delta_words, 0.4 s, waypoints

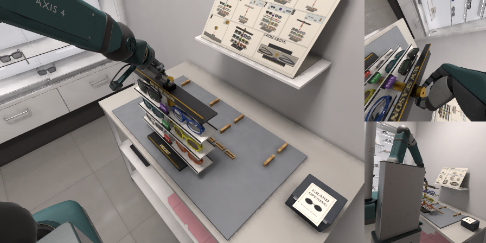R -59 370 547, 61 78 13, -31 9 95, 15, tips 15 25 124, 16 66 125, 6 44 73. Base. Camera 712, -2 71 70, 100 3 0

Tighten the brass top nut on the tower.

R right 3 up 1 away 2 tipaway 4 cw 34 tipleft 30 close 15t501513497i501488497m500500496 B500500500
